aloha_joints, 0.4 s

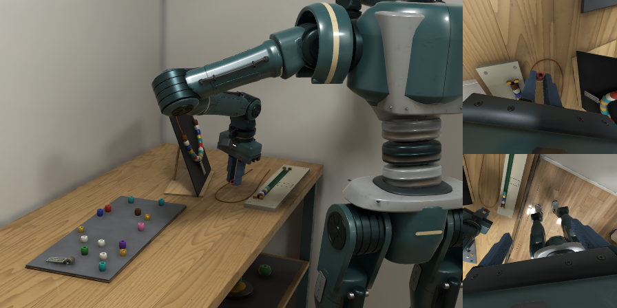R joints 97 4 -73 110 103 -103 108, 284 49 361, 0 0 -100, 0 -100 0, 110. L joints -2 73 -33 131 43 -73 -2, 303 325 70, 19 6 -98, 80 57 19, 15. Torso joints 496. Base. Camera -1216 732 601, 93 -24 -28, -24 -97 4
[-0.030, 1.278, -0.568, 2.285, 0.752, -1.282, -0.040, 0.13, 1.694, 0.075, -1.281, 1.923, 1.794, -1.806, 1.893, 1.00, 0.496, 0.000, 0.000, 0.000]

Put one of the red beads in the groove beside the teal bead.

[0.008, 0.977, -0.528, 2.208, 0.709, -1.186, 0.150, 0.11, 1.695, 0.075, -1.280, 1.922, 1.796, -1.806, 1.893, 1.00, 0.495, 0.000, 0.000, 0.000]
